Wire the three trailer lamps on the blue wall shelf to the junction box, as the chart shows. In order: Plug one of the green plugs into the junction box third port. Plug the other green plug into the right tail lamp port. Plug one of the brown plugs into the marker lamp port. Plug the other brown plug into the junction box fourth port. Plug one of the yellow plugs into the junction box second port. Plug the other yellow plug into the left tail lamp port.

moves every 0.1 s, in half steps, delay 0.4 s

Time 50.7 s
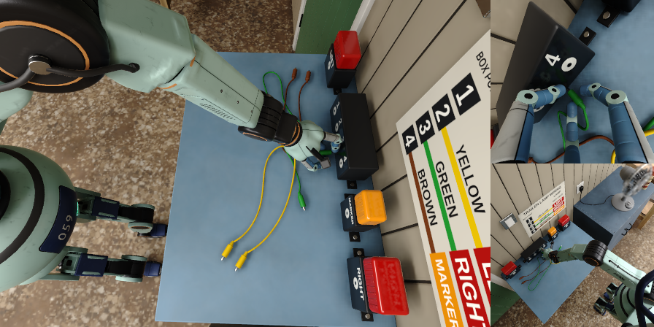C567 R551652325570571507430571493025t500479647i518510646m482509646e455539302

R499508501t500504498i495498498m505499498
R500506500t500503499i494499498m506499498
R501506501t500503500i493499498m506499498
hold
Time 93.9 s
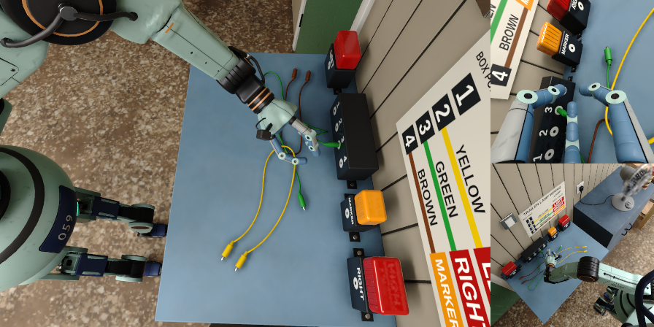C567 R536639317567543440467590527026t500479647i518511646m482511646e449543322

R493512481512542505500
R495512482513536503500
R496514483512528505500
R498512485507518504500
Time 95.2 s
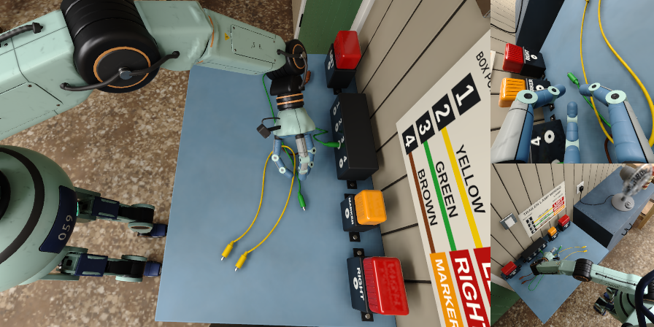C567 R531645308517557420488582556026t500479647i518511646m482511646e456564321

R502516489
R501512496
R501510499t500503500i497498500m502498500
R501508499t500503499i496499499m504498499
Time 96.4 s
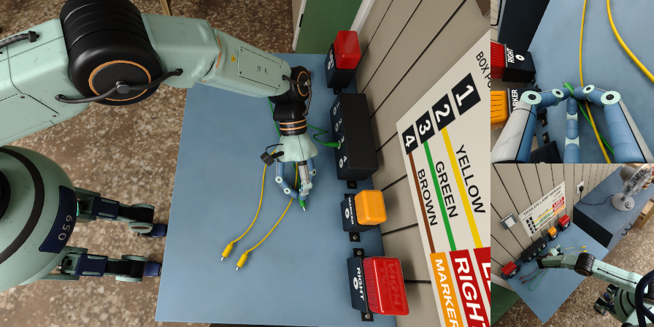C567 R533653298517564425485577562007t500488644i510504643m490505643e459561314

hold
hold
R500492494501498501500
R499480492504496504500
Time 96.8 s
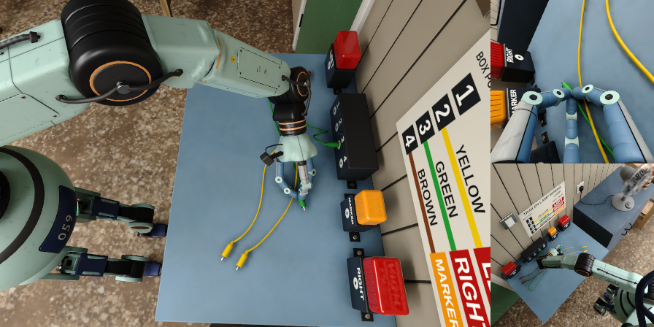C567 R533654298517564425485577562005t500489644i510503643m490504643e459562314

R499470483510488509500i498501500m502500500
R498466475516480515500t500501500
R496466465524472518500i499499500m502499499
R496470456528466520500t500502500i498498500m503499499
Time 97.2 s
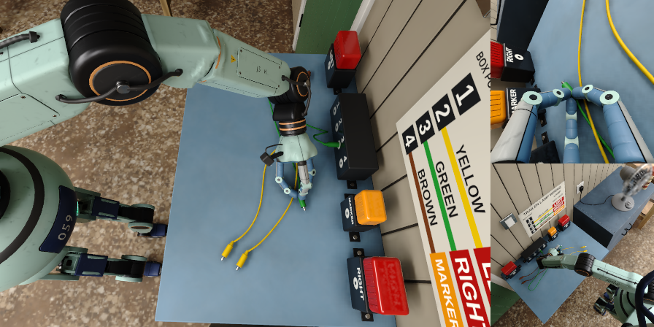C567 R533653298517564426484576563005t500489644i510504643m490504644e458561314

R494476452528462517500t500500502i502501503m499501503
R494482449529460512500t500500503i501501504
R495486448529458507500t500501502i500500503m500500503
R497488449526460501500t500504501i497498501m503498501
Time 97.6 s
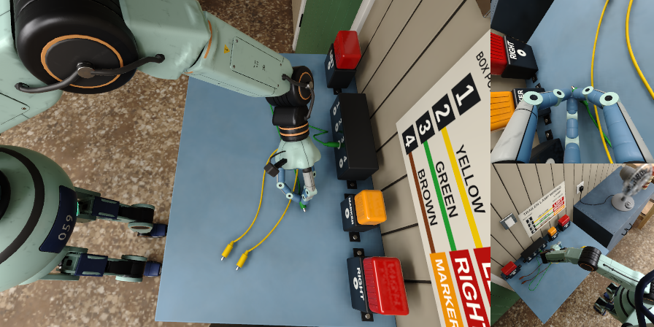C567 R533647292521574436468566568003t500489644i508505643m492504643e457545307

R498494469516476500500t500505500i495497500m504498500
Rt500502500i498499499m501499499
Rt500504498i493497497m506496497
R500500500500500500500t500505498i493496497
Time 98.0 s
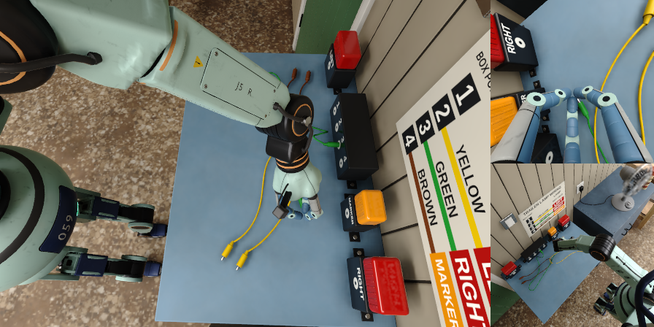C567 R532643282529587461442548566004t500490647i509505647m491505646e451528293

Ri494496497
hold
Rm506496497
Ri494496497
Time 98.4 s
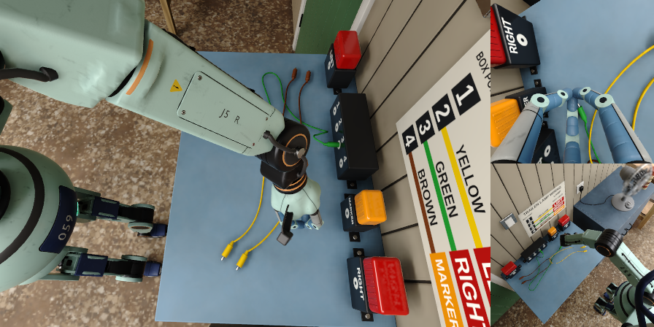C567 R532642279533590471435544562000t500493647i507504647m493504647e450525288

B500503500
B500508500
Rt500505497 B500513500
B500518500
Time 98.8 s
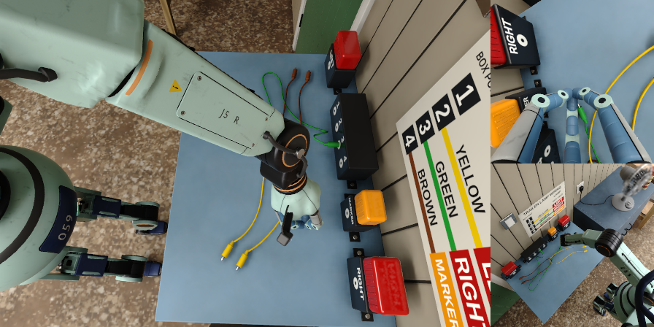C567 R532642279533590471435544562000t500493647i507504648m494504647e450525288

B500522500
B500525500
Ri494497497m506497497 B500528500
B500530500
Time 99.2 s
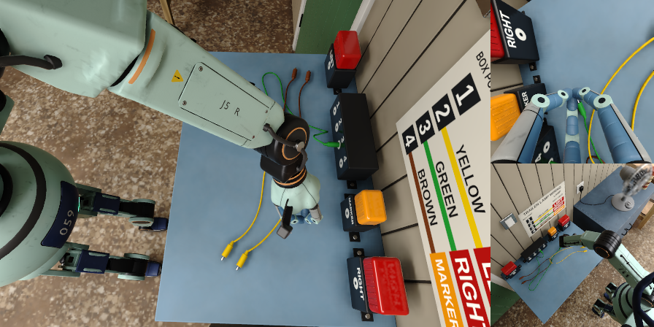C567 R532642282533590471435544562000t500493647i507504648m494504647e450525291

B500533500
B500535500
Rt500504498 B500537500
B500537500
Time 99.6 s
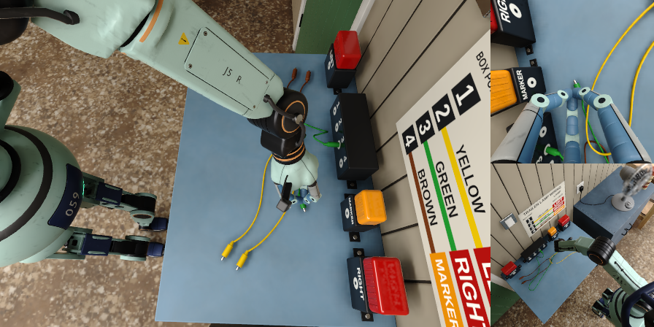C567 R532642294533590471435544562000t500493647i507504648m494504647e450525301

B499537500
B499537500
B500536500
B500535500
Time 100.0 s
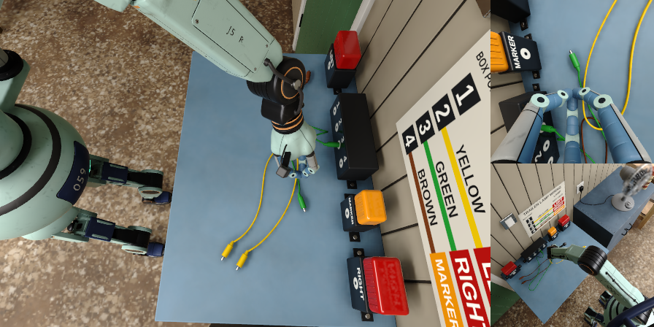C567 R533642310533590471435544562000t500493647i506504648m494504647e450525317

B500532501
B500529501
B500525500
B500522499
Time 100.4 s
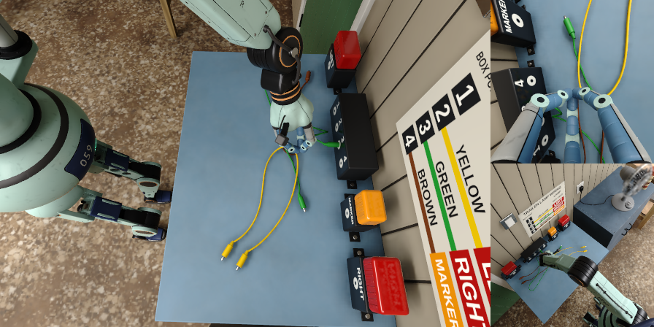C567 R533642326533590471435544562000t500493647i506504648m494504647e451525333

B500518500
B500513500
B500509500
B500505500
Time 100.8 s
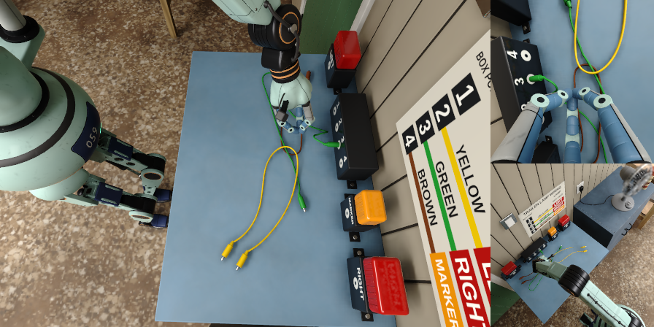C567 R533642338533590471435544562000t500493647i506504648m494504647e451525346

hold
Ri494498497m505497497
hold
hold
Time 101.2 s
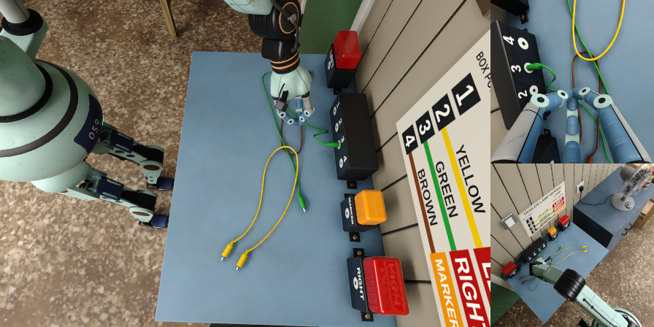C567 R534642343533590471435544562000t500493647i506504648m494504647e451525352

hold
R495488482496510499500t500503498i495498497
R490478460491520498500t500498499i500500498m500500498
R490480435486530495500t500490499i508505499m493504499
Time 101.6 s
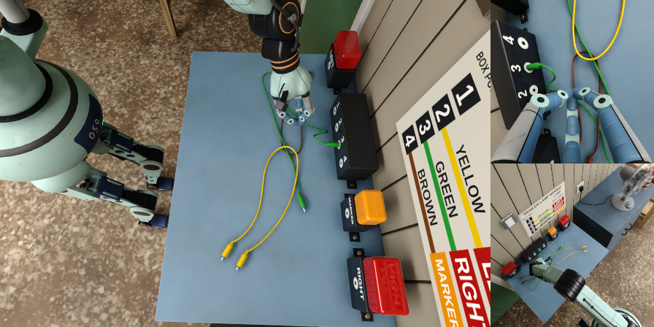C567 R534642343533590471435544562000t500493647i506504648m494504647e451525352

R495488421481538491500t500486500i512508500m488507500
R500496412478542489500i511507500
R502504411477540487500
R502510416477536487500t500499500i502501500
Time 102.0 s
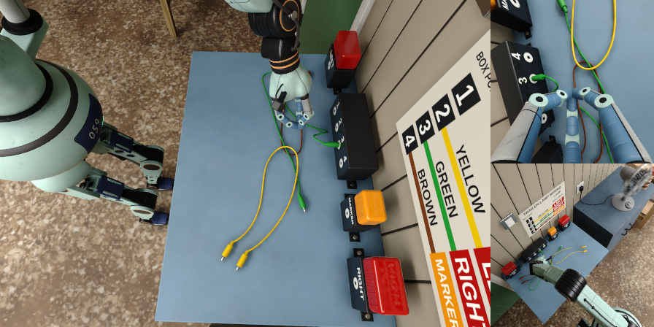C567 R532639337531588464442547567001t500491646i507504647m493504646e450524352

R504518429478530489500
R504524445484524491500t500501500i500499500
R505526461491514495500
R503518479494506498500
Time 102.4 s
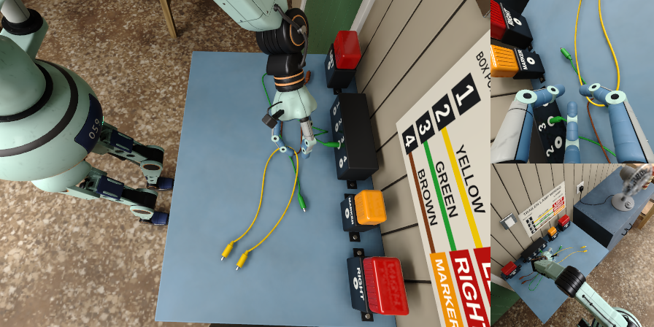C567 R532639318523578442468562572027t500478647i518511646m482510647e454528349

hold
hold
hold
R504510471
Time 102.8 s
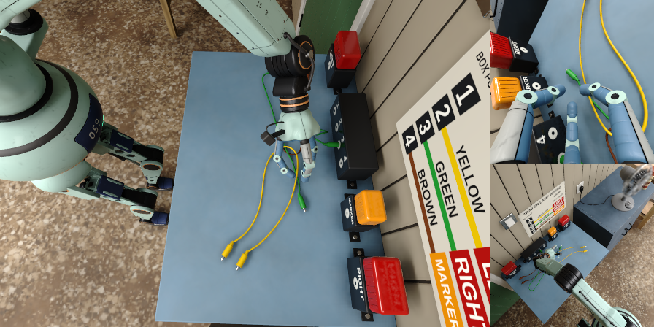C567 R533643306518571432482570569026t500479647i519511647m481511647e459537346

R509522444
R508528440
R507526453
R505524470500500500500
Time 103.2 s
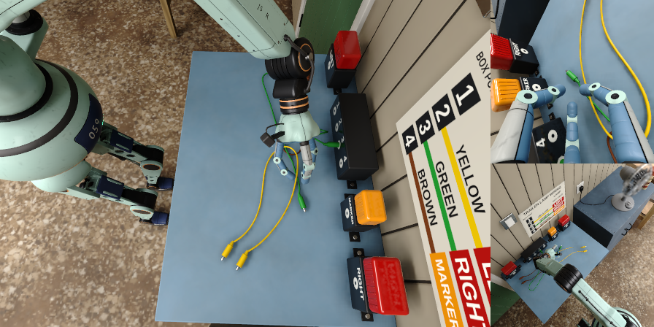C567 R533644306518571431482571568026t500479647i519511647m481511647e459538346

R502522483
R500516494
R500512500t500501500i499500500m501499500
R500508500t500504499i495497498m505497498
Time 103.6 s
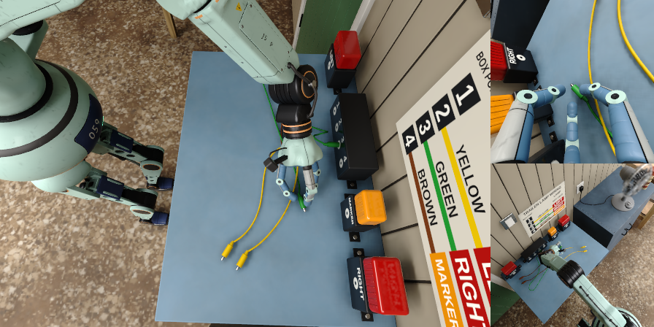C567 R535650294517571431482571568026t500479647i519511647m481511647e461543340

R500508500t500507498i492496497m508496497
Rt500508497i489496496m510496496
R500506500t500504498i494499498m506498498
Rt500504498i493498497m507498497
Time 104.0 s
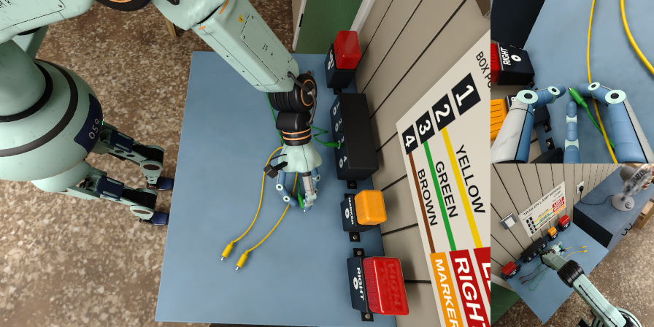C567 R535652293517571431482571568024t500480647i519509646m482509646e462546339

R501504499t500501500i496500499m504500499
R501506499t500502500i493499498m506499498
R501506499t500502499i492499497m507498497
R501506499t500503499
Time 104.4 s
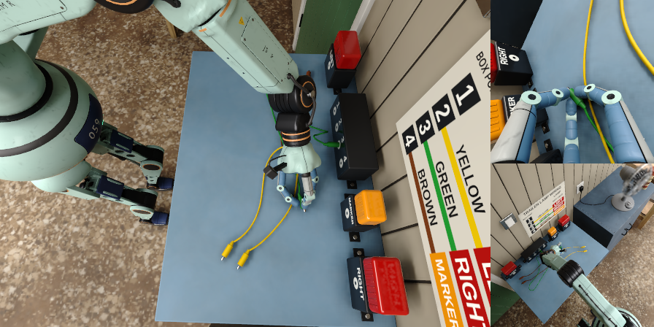C567 R534653293517571432482571568010t500487644i513505644m488505644e463546339

R501506499
hold
hold
R498496496501498501500m507499498
R497486492504494501500
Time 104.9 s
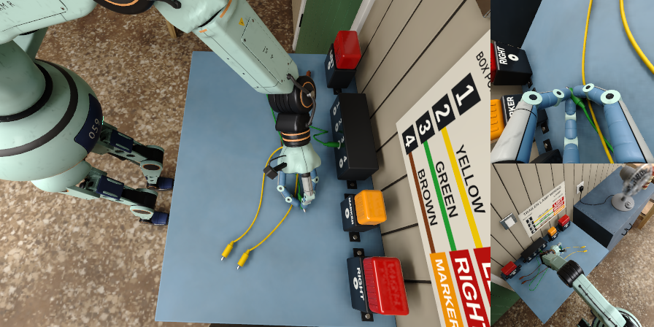C567 R535654293517571431482571568007t500489644i513503643m489503644e463547339

R492476482507486504500i492499497m508499497
R484470473510478509500
R479472463515468513500
R476478455516460512500
R474484451516456509500
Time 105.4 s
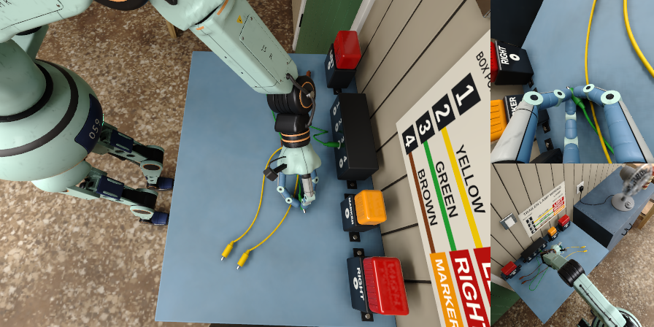C567 R534652292519572434479569569007t500491643i512504644m488504645e462545338

R473490449515456508500
R473492446512454505500
R476494449508456499500
R482496460505466497500
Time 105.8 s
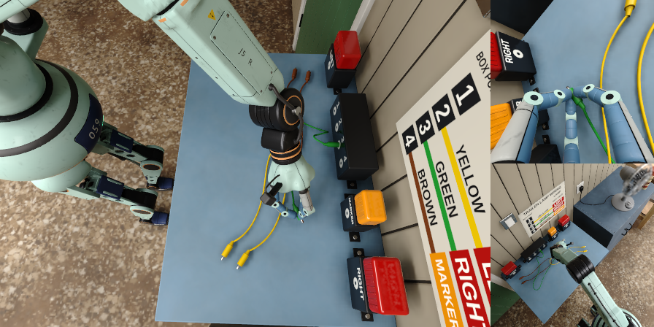C567 R530647284528580448456560567007t500491643i512504644m488504645e456533330

R488500471503476497500
R493500478501480496500
R487502481503482497500
R486502480503482497500
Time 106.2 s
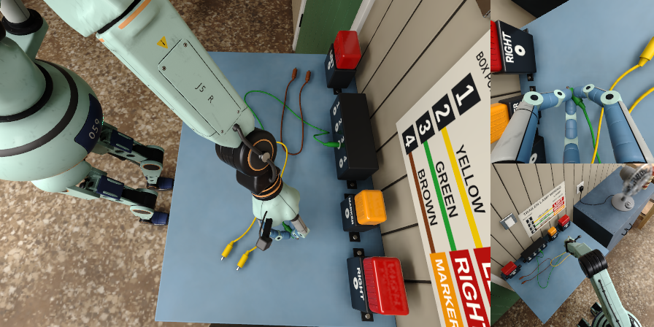C567 R525645273542584465435554553007t500491643i512504644m488504645e448526319

R487502467498472490500
R486504453495462485500
R487504446492462479500
R489508455492466482500
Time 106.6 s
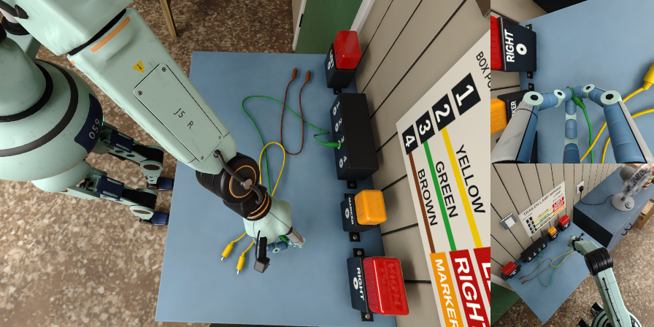C567 R523645269548584473429555544007t500491643i512504644m488504645e445525313

R501508466492474485500
R511510475492482488500
R526510483495490493500
R538512491
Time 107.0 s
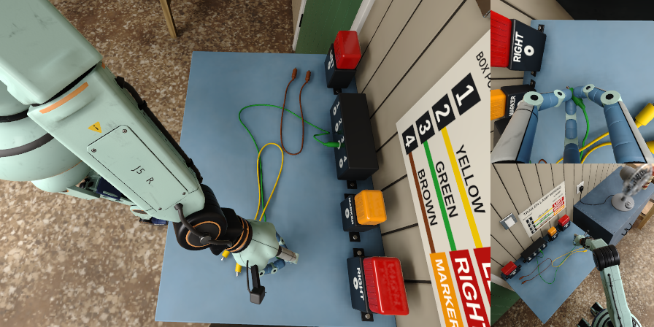C567 R521646259563576484427565523007t500491643i512504644m488504645e442527303

R545512492
R545512492
R542512492
R542508492
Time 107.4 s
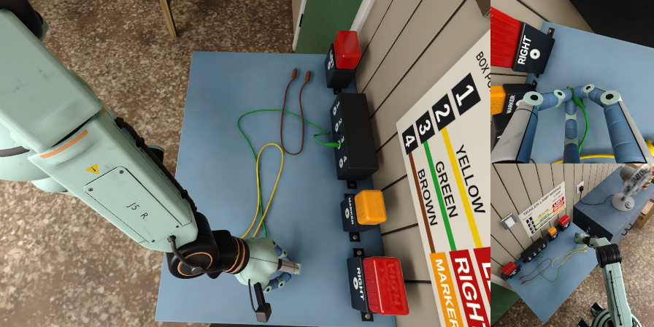C567 R525648254569571489430570511006t500491643i512504644m488504645e441533297

R535508494
R525508496
R515508498
R507508498i493499498m507499497
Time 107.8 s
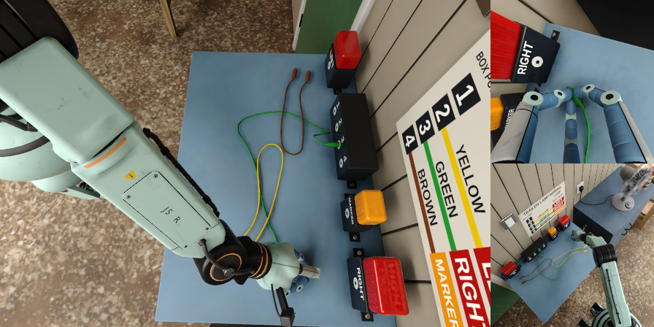C567 R535650253569571489430570512006t500491643i512504644m488504645e445540297

R504504498i498500499m503499499
Rt500499500i501500500m499500500
R500500500t500497500i502501500m497502500
Rt500495501i503502500m497502500
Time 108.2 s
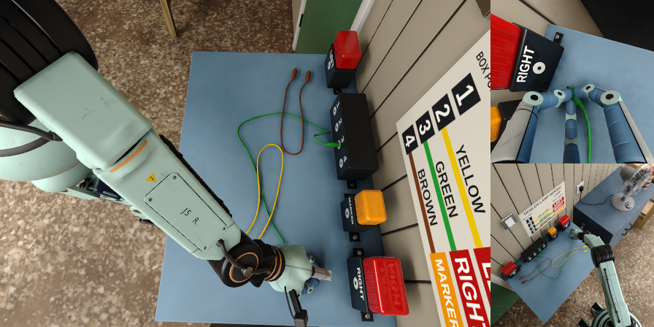C567 R539652252569571489430570512006t500491643i512504644m488504645e448545296

Rm498502500
Rt500497500m498502500
Rt500495501i501503501m498503501
Rt500495502i502504501m498504501
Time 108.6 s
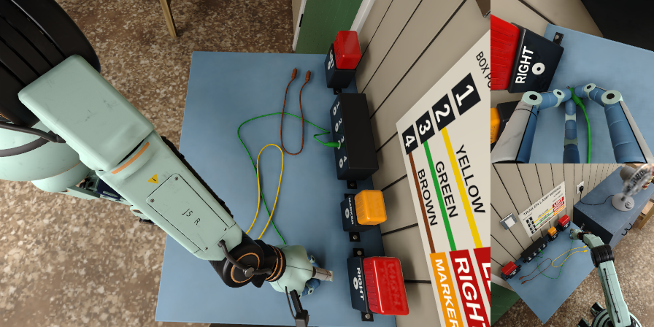C567 R540653252569571489430570511011t500489643i514504644m486505645e448545296

R500492500i502503501
R499484501500500497500m498504501
R485484505499500486500t500499501i501501501m498502501
R471488509497498473500t500499501
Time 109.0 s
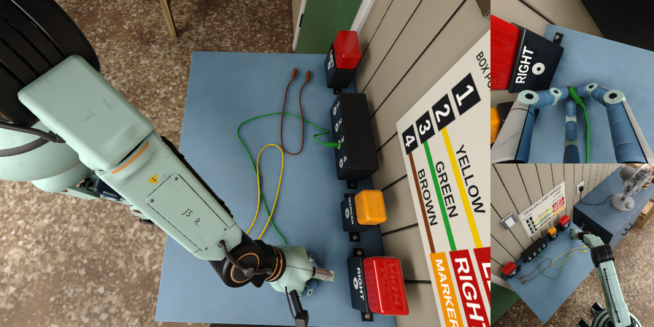C567 R540653252569571489430570511018t500483644i516507645m484506645e448545296

R462492507494500468500t500499501
R463496505494500468500t500499500i500501500
R476500503496500478500t500499500
R492500501
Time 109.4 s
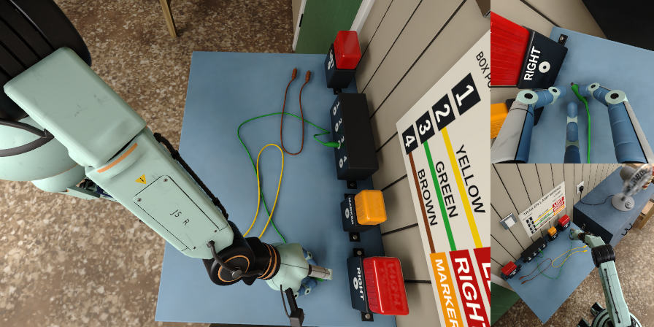C567 R538650253574566488435575511024t500481646i518509646m482510646e447543296

hold
hold
R511508499500508500500i501500500
R523514499500514500500t500504499i496498499m504498499
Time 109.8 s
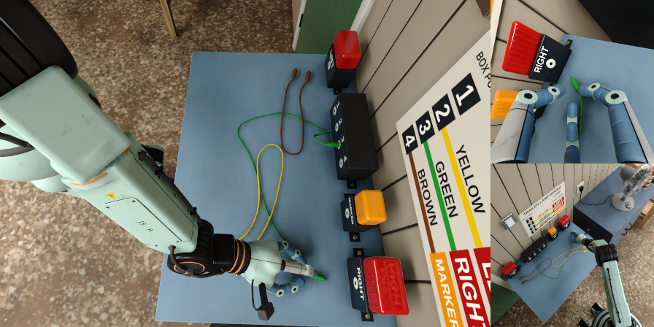C567 R531648253585550485450586508025t500479647i518510646m482510646e445542294

R523516499500514500500t500501500i501500500m499500500
R517516499500512500500t500503499i497498499m504498499
R511514499t500499501i501500501m499500501
R504512498500504500500
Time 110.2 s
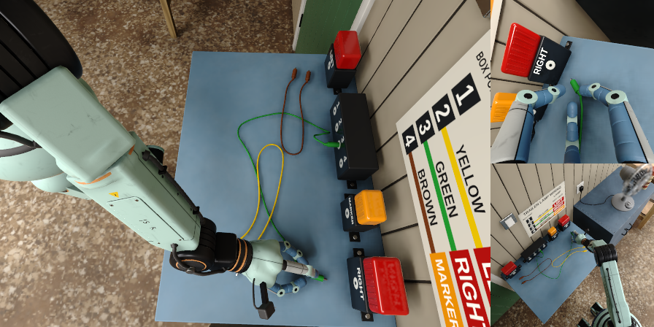C567 R533649253585550482451587510025t500479647i518510646m482510646e445543294

Ri501501501
Ri501502501m499503501
Ri501503501m499504501
Rm499505501
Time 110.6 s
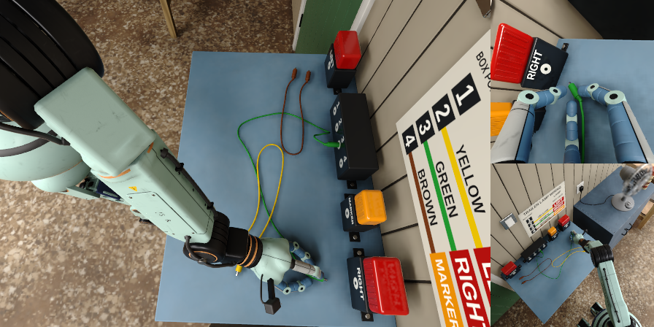C567 R536652252583550477452587513020t500481646i516508646m484508646e448546296

Ri501504501
R497504500m499506501
R494504500t500502499i499502500m501503500
Ri499502501m501503501
Rt500501500i500501501
R497506500t500503499i496499499m504500499
Rt500507497i492496496m508497496
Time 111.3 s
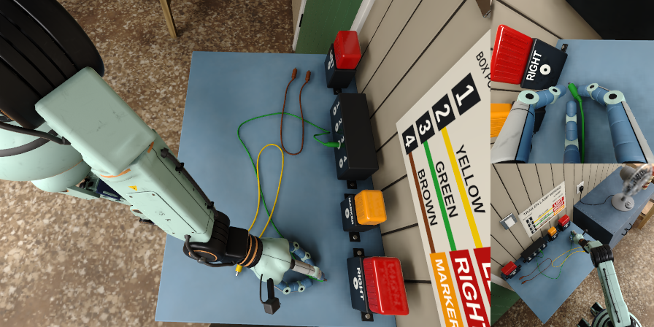C567 R536652252583550476452587514021t500480647i516509646m483508646e448546296

R500508500t500508497i489495495m511496495
R500508500t500504499i495498498m506499498
Rm502501499
R500506500
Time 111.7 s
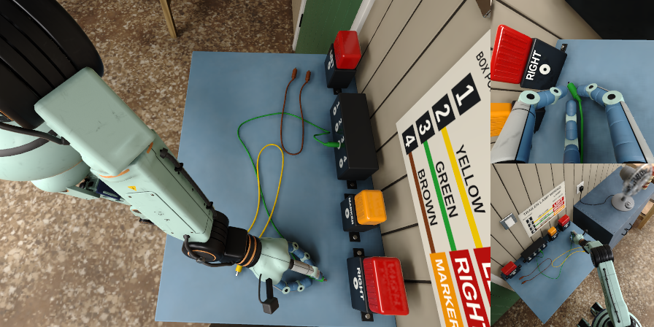C567 R536652252583550476452587514016t500484646i514507646m485506646e448546296

Rt500501499i496500498m504501498
R500506500t500502498i495499497m506500498
Rt500502499
Ri495500498
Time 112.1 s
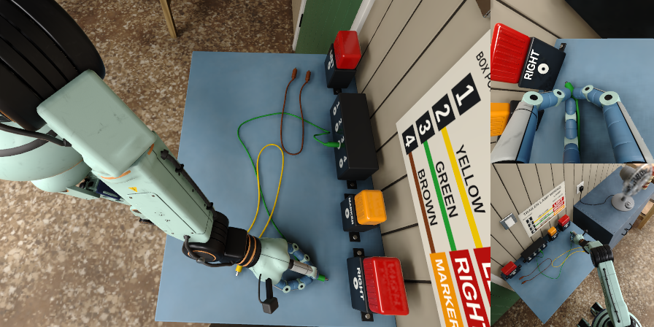C567 R536653252583550476452587514005t500489644i510504644m489503643e449547296

hold
Rt500502500i493500498m507501498
hold
R500502500498500493500t500503499
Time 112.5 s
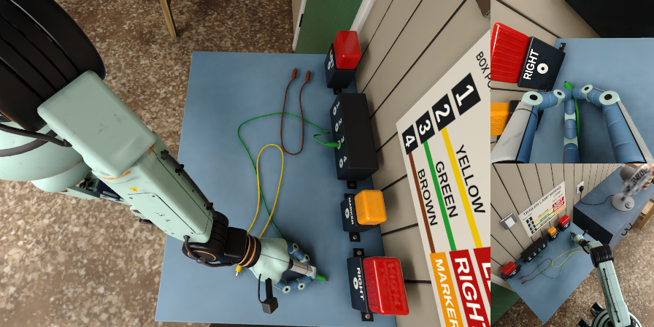C567 R536653252583550476452587514004t500490643i510502643m490502643e449547296

R500500500496500489500i492499497m508500497
R500496500496500486500t500503499
R500492500496498486500
R504484496497494492500
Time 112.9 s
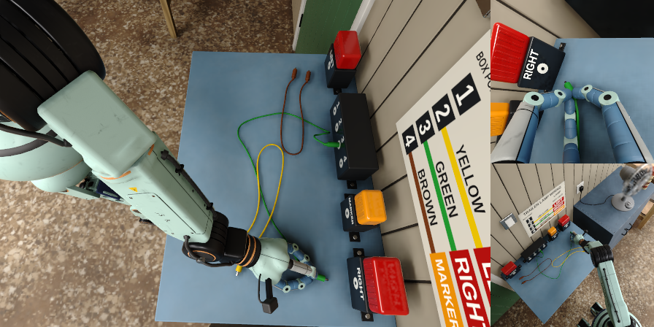C567 R536653252583550476452587514003t500491644i510503644m490502644e449547296

R509478492499490499500m509498496
R515474489500484500500t500502499
R519476487501480499500
R520480486500480500500
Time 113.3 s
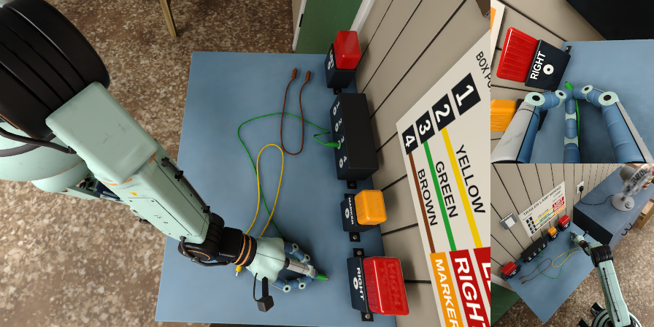C567 R536652252588541476460591511003t500492643i510503644m490503644e449549295

R519484485500480500500
R516488488500482500500
R511492491500486500500
hold
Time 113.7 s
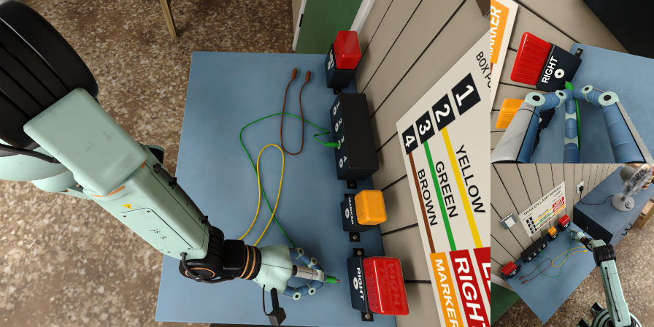C567 R540646250590541487460591506003t500492643i510503645m490503644e447548293

R501498499
hold
hold
R506500500500498506500
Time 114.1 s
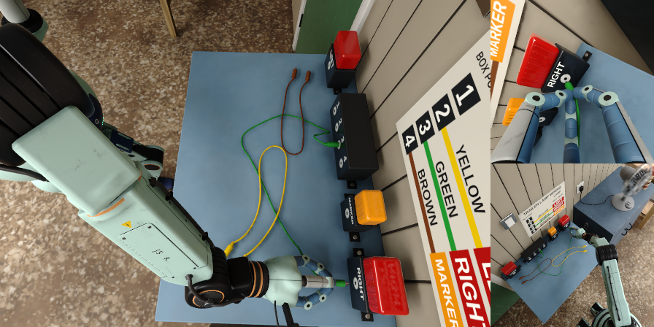C567 R543644248591541497459591501003t500493643i510503645m490503644e445551289

R511498499499496513500
R515496498500494516500
R514496496500496516500
hold
R501498499500500503500
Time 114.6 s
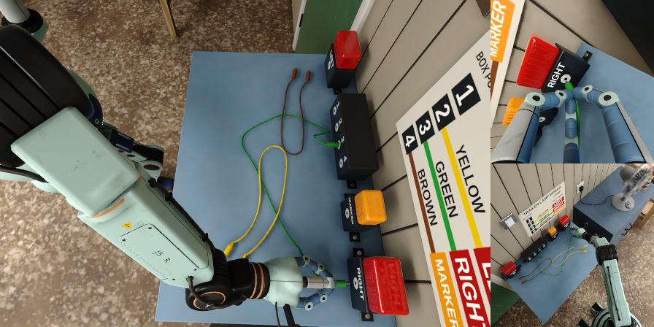C567 R543644248591542498458591501003t500493643i510503645m490503644e445551289

hold
hold
R503500503
R506502502
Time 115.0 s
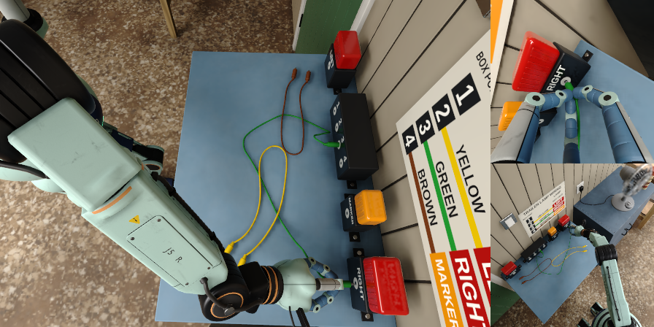C567 R546644248586551500449586500003t500493643i510503645m490503644e445551290

R506502502
R504502501
R504502501
R506500500
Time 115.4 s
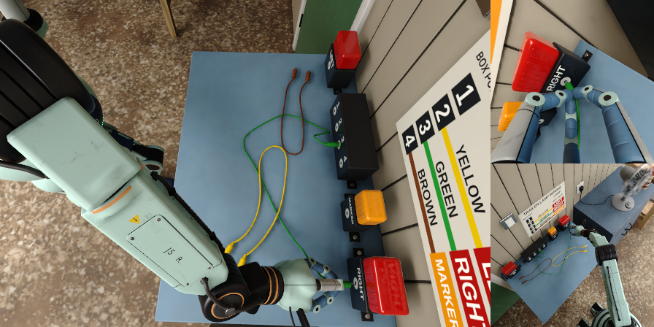C567 R546644248586551501449586500003t500493643i510503645m490503644e445550290

R507498501
R510498501
R510498501
R511498502
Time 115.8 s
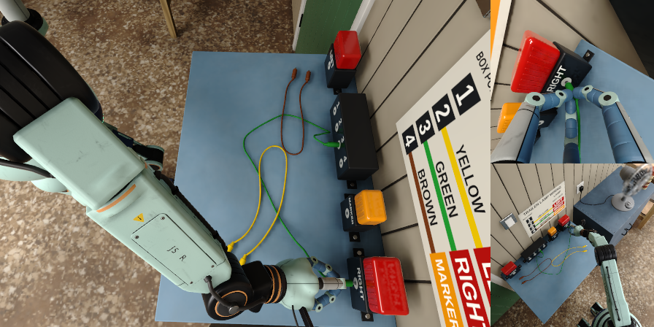C567 R547644248586551500449586500003t500493643i510503645m490503644e446551290

Ri492497496
hold
hold
R509504502
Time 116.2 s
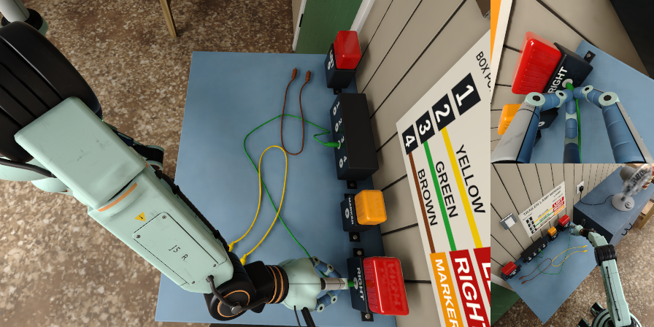C567 R548644248586551500449586500003t500493643i510504645m490503644e446552290

R509506505
R510506504
R512506505
R513504503
